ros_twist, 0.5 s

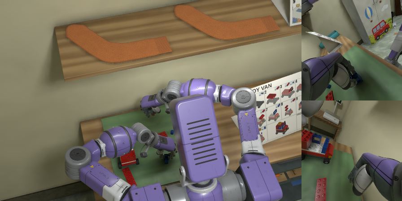R 588 44 891, 0 0 -100, 50 87 0, 0, tips 21 44 80, 17 48 124, 6 43 74, -10 40 66. L 395 17 831, -1 -3 -100, 16 99 -3, 13, tips 15 -31 124, 24 -59 125, 7 -59 125, -10 -41 66. Base. Camera -371 313 2361, 57 -16 -81, -28 -96 0

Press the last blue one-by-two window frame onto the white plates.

right_twist: {linear: {x: 0.000, y: 0.000, z: 0.000}, angular: {x: 0.00, y: 0.00, z: 0.00}}
right_gripper: {position: 0.000}
right_thumb: {thumb_x: 0.000, thumb_y: 0.000, thumb_z: 0.000}
right_index: {index_x: 0.000, index_y: 0.000, index_z: 0.000}
right_middle: {middle_x: 0.000, middle_y: 0.000, middle_z: 0.000}
right_ring: {ring_x: 0.000, ring_y: 0.000, ring_z: 0.000}
left_twist: {linear: {x: 0.007, y: 0.017, z: 0.069}, angular: {x: 0.00, y: 0.00, z: 0.05}}
left_gripper: {position: 0.000}
left_thumb: {thumb_x: 0.003, thumb_y: -0.015, thumb_z: -0.004}
left_index: {index_x: -0.001, index_y: 0.006, index_z: -0.002}
left_middle: {middle_x: -0.001, middle_y: 0.006, middle_z: -0.002}
left_ring: {ring_x: 0.000, ring_y: 0.000, ring_z: -0.008}
cmd_vel: {linear: {x: 0.000, y: 0.000}, angular: {z: 0.000}}
